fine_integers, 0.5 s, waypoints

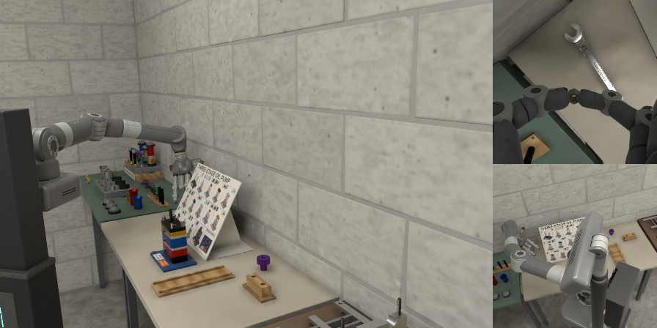R 746 -224 87, -4 -16 -99, -100 -7 5, 8, tips 0 -18 157, 30 109 170, 0 14 159, -30 103 173. Base. Camera -1094 -1044 645, 94 27 -21, 27 -96 -3
74606,-22352,8736,21969,-20311,1274,813,0,-1769,15674,3034,10871,16984,0,1374,15897,-3034,10320,17322,0,0,0

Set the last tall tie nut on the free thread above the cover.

70979,-17235,15516,24710,-17010,1309,0,0,-1387,15497,3034,10870,17001,0,623,15516,-3034,10850,16951,9,0,-1
